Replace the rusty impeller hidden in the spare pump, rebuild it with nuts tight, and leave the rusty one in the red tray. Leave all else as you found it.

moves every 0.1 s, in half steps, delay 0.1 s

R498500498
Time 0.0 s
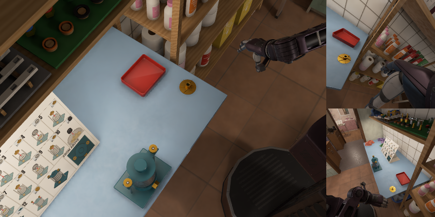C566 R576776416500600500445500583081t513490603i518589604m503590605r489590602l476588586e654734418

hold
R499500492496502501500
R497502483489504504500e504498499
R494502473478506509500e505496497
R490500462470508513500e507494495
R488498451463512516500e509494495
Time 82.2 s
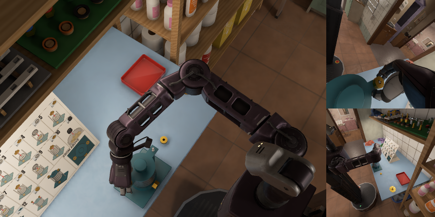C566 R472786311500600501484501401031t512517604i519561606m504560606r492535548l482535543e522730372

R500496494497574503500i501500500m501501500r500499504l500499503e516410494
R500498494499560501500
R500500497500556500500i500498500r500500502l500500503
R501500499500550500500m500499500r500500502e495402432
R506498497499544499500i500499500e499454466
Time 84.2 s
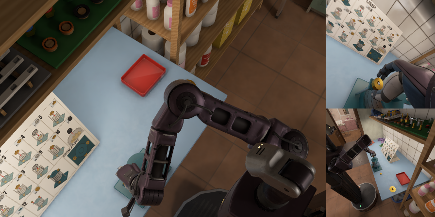C566 R472785310500600500437500577032t512517604i520561605m505562605r492534555l483532550e512707345

hold
Rt500504500i500495500m500495500
hold
Rt500504500i500495500m500495500
R501500499500498500500t500504500i500494500m500495500
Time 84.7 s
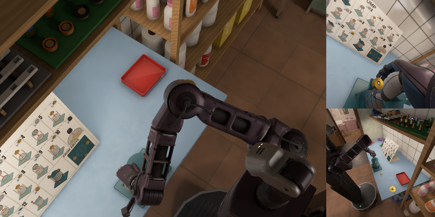C566 R472785310500600500436500577025t512519604i520557605m505557605r492534555l483532550e512707344

R500500497500496500500t500499500m500495500
R501500499500488500500t500501500i500498500m500499500e502506514
R501500499499450499500t501507499i499497499m500498499r500500499e513526556
R500500497499410499500t501513497i499495498m500496498r500500497l500500498e528536594
R501500499500390500500t501514496i499493497m500494497
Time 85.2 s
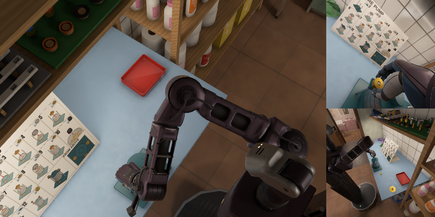C566 R472785310501600500420501560022t513521604i520555606m505555606r492534555l483532550e513709349

R501500499500386500500t501514496i499492497m500492497l501500498
R501500499500384500500t500513497i499492498r500500498l501500498
R501500499499386499500r500500498e547488555
R501500499497410500500r500500498l500500498
R501498499499434501500e515470502
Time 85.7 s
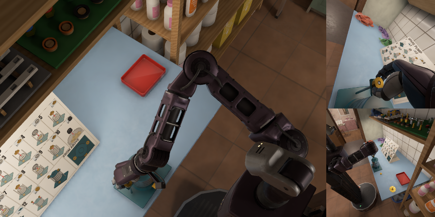C566 R472785310501600501406501465021t514522604i521555605m505555605r492534551l483533546e524711369

R503500497500446500500t499512497i498491498r499500498l500500498
R501500499500450500500e500470482
R500500500500450500500e502520514
R500500500500446500500r500501499l500501499
R500500500499440499500
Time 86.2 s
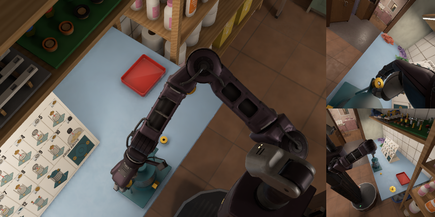C566 R472785310500600501433500426021t513522604i520555606m505555605r492533549l482533544e526707369

R500500500499434499500
R500500500500420500500
R500500500501400501500r500501499l500501499
R500500500500386500500e453560451
R501500499500384500500
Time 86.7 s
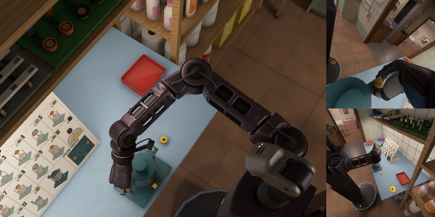C566 R472785310500600500498500400021t513522604i520555606m505555605r492535548l482534543e523731374

R501500499500416500500
R501500499500460500500
Rt499513496r500501499l500501500
R500498500503498500500
hold
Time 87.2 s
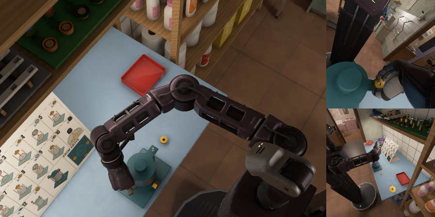C566 R472785310500600499545499411021t513522604i520555606m505555605r492536547l482535543e515736363

hold
hold
R500500500
Re501490501
Rt500508498i499495498m500495498
R500498500500504500500t500501500i500499500m500499500e503502503
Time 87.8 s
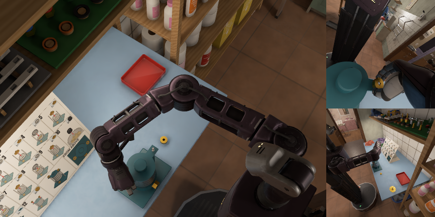C566 R472785310500600500545500411021t512522604i520555606m505555605r492536547l482535543e515735363

R499500499500522500500t500498500i500502500m500502500
R499500499501562501500t500496500i500504500m500504500
R500500500501598501500t500495500i499507500m500506500r500499501l500499501
R503500500500614500500i499506499l500500502e556450565
R503498497499608501500t500499500i500503499m500502499r500500504l500499503
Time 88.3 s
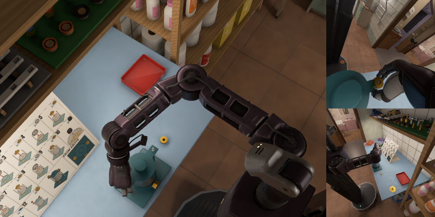C566 R472785310500600501498501400031t512517604i520561606m505561606r492535547l481535543e521734371

R502496496499590501500i500500499r500499504l501498505
R502498493499572501500r500499506
R502500496500564500500i500499500l500500502
R503500497500564500500r500500504l500500501e501442480
R503498497499564499500r500500502l500500501e501498501
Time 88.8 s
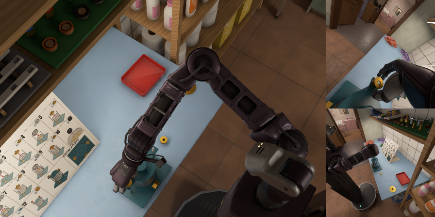C566 R472785310500600501432501427032t512517604i520562605m505561605r492534554l482533548e527714373

R500498497499566501500e498544515
R499500499499572501500l500500501
R499498499500590503500
R499498496501608501500e457508452
R497498494501616501500e446470419
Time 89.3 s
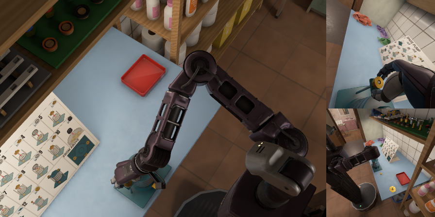C566 R472785310500600500401500486032t512517604i520562605m505561605r492534555l482533550e525719373

R499500496501616501500e446456401
R500500497503618500500e452446384
R501500499501606499500e465440381
R501498499503568500500
hold
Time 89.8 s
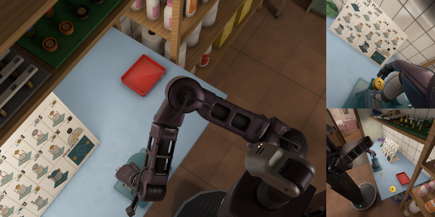C566 R472785310500600500432500573032t512517604i520562605m505561605r492534555l482533550e513709349

hold
hold
hold
Rt500504500i500496500m500496500
hold
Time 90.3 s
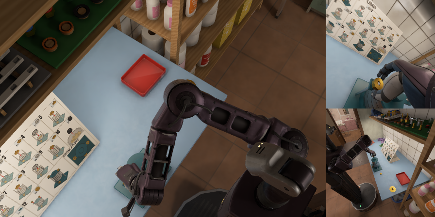C566 R472785310500600500436500577032t512517604i520562605m505561605r492534555l482533550e512707345

Rt500504500i500496500
Rt500504500i500496500m500496500
R500500500499498499500t500499500i500496500
R500500500499488499500i500496500m500501500
R501500499500450500500t500504499i500500499m500499500e513522553
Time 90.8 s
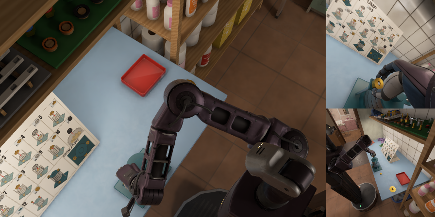C566 R472785310500600500435500576024t513519604i520556605m505556605r492534555l482533550e512707345

R501500499500410500500t501511498i500499499m500498499r500500498l501500499e526534589
R501500499500390500500t501515497i499495499m500494498l501500498
R500500500499384501500t500512497i499494499r500500497
R500500500500382500500t499512497i499494499m500494498l500500498
R500500500500386500500r500500498l500500498
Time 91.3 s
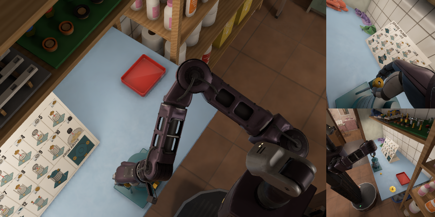C566 R472785310501600500400501504021t514522604i520556605m505556605r492534553l483533548e519712363

R500500500499408501500r500500498e531478526
R500498500497430500500i499494498r500500498l500500498
R501500499499444499500
R499500499500448500500t498511497r500500498l500501498e501478489
R497498500501448501500e502528517
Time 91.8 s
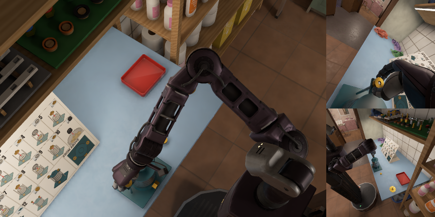C566 R472785310501600500421501438021t514523604i520556605m505557605r492534550l482533545e526706368

R497498500500444500500r499500498l500501498
R499500499500438500500
R499500499500434500500
R499498499500420500500r500501499l500501499
R499498499499400499500
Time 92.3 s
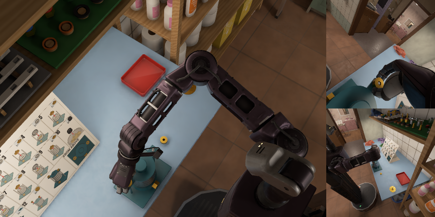C566 R472785310500600501464501407021t513522604i520556605m505556605r491534548l482535543e526722375

R499500499499386499500e452562449
R499500499499384499500
R500498497500420500500t498511497r500501500
R500498497500464500500
hold
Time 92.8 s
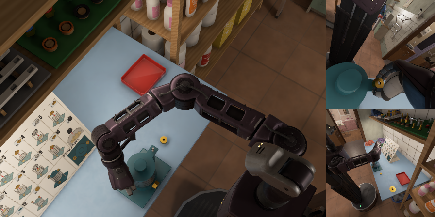C566 R472785310500600499544499410021t513522604i520556605m505556605r492535547l482535542e516736364

Re493464490
Rt497507498i500496499m500495498r500501499e495464491
hold
hold
Rt498509498e496468493
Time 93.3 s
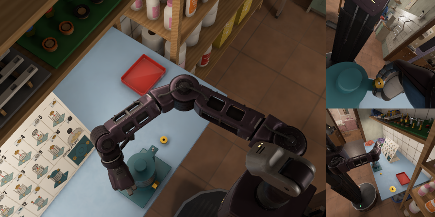C566 R472785310500600500545500411022t513522604i520556605m505556605r492536547l482535542e515736363

Rt499511497i499495499m500494498
Rt499512497
Rt499507499i499497500m500496499
R500498497500502500500t500501500i500499500m500499500
R499498496500524500500t500498500i500502500m500502500
R499500499503566500500t500496500i500504500m500504500e532486547
R500500500503600500500
R501498499500614500500m500502500e552450561
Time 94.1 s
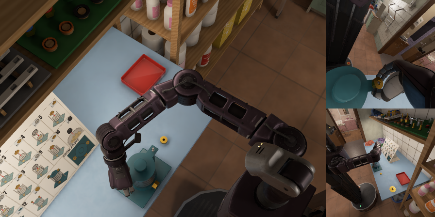C566 R472785310500600501516501401027t513519604i520559605m506559605r492536547l482535542e518735367

R503498497499608501500m500501500r500500501l500500501
R503498497499588501500i500501500r500499503l500499503e526418514
R502498496499572501500r500497504l501498505
R502500496499566501500i500501500m500501500r500499504l500499503
R503500497500562500500l501498503e501442477
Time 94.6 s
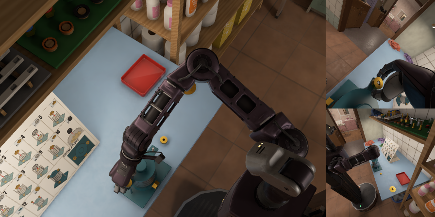C566 R472785310500600501439501420030t513518604i520561605m506561605r492534550l482534546e526718374

R503500497499562499500r500500502l501499503e501502501
R500500497499564501500e499550520
R499498499500572503500r500500502
R497498500501590501500r500500502l500500501
R499498496500606500500e459514454
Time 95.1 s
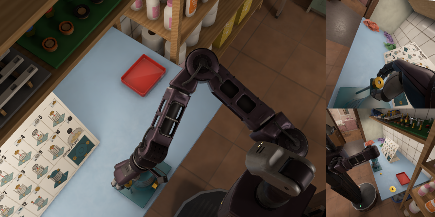C566 R472785310500600500405500468031t513518604i520561605m506562605r492534553l483533549e526717374

R497498494500616500500r500500502e446478419
R499500496501618501500e444462402
R500500497503618500500e451444383
R501500499503606500500e465436378
R501498499503566500500
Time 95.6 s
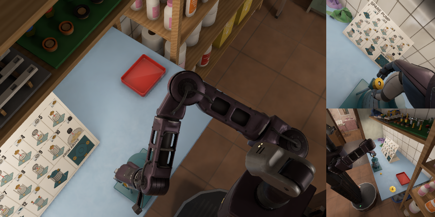C566 R472785310500600499422501563031t513518604i520561605m506562605r492534555l482533550e514712355

R501498499503528500500
Re499494490
hold
hold
Rt500501500i500499500m500499500
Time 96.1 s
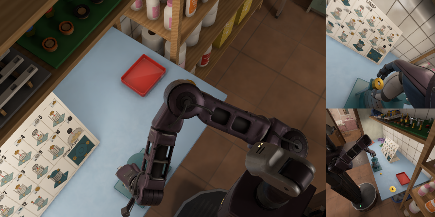C566 R472785310500600500437500577031t513518604i520561605m506562605r492534555l482533550e512707344

Rt500505500i500495500m500495500
R500500500500498500500
Rt500504500i500495500m500495500
Rt500499500i500495500m500495500
R501500499500498500500i500497500m499500500
R501500499500488500500t500506499i499498499m500498499
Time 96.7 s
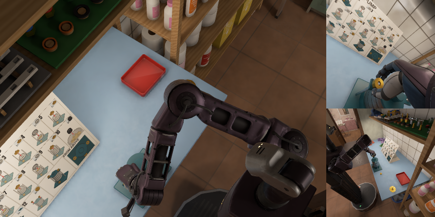C566 R472785310500600500436500577024t513520605i520556606m506557606r492534555l482533550e512706344

R503500497499450499500t501512497i499497498m500496498r500500498l500500498e511526554
R501500499499410499500t501516496i499494498m500494498e527538596
R501500501500388500500t500513497r500500497l501500498
R501498501501384501500m500493498l501500498
R501500499500384500500m500494498r500500498
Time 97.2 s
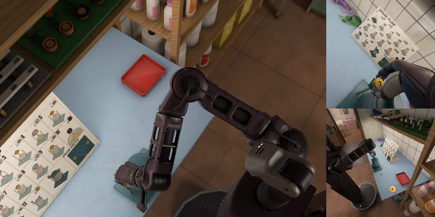C566 R472785310501600500406501534021t515522604i520555605m505556605r492534553l482533548e517711359

R500500500499388499500t498513497r500500498l500500498
R500500500497408500500r500500498l500500498e531480529
R500500500499430501500
R500500500500444500500r500500498l500501498
R500500500500448500500e502476487
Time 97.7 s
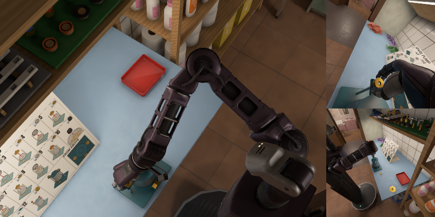C566 R472785310500600500414500449021t514522604i520555605m505556605r492534550l483533545e526708370

R497500500500448500500r499500498e502532520
R497498500500442500500
R497500500499436499500
R497500500499430499500t498513496r500501499l500501499
R499500499499414499500
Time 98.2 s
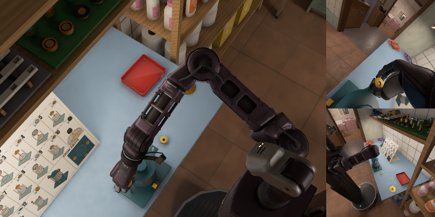C566 R472785310500600501449501414021t514522605i520555605m505556605r491534548l482534544e526718374

R499500499500396500500
R497500497499384499500e446552441
R497500497499390499500
R499498496499428499500t497511496i499493498r500501499
R499498496501470499500
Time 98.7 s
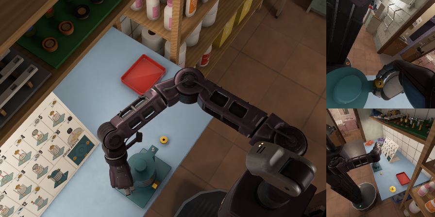C566 R472785310500600500533500406021t514523604i520556605m505557605r492535548l482535543e517735366

hold
hold
hold
hold
Re499490499
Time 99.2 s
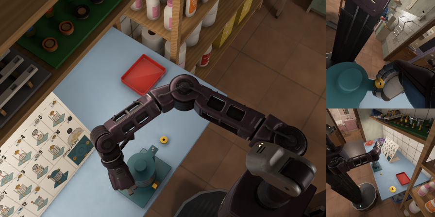C566 R472785310500600500545500411021t513522604i521555605m505556605r492536547l482535543e515736363

Rt498509498i499496499m500495498
R499498496501502501500t499502500i500499500m500499500
R499498496500514500500t500499500i500501500m500501500
R497498497501554499500t500497500i500504500m500504500
R497500497503594500500t500497500
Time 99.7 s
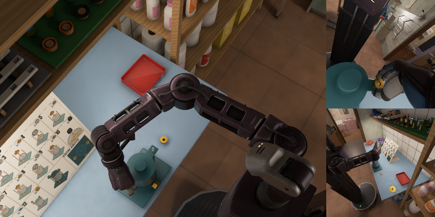C566 R472785310500600500542500409023t513521604i521556605m506557605r492536547l482535543e516735364

R501500499501614501500
R504498499499614501500t500499500
R503496497499594501500i500502500m500501500r500498502l500498502e530424521
R500496494499574501500r500498505l500499504e514410495
R500498494500564500500i499502500r500499505
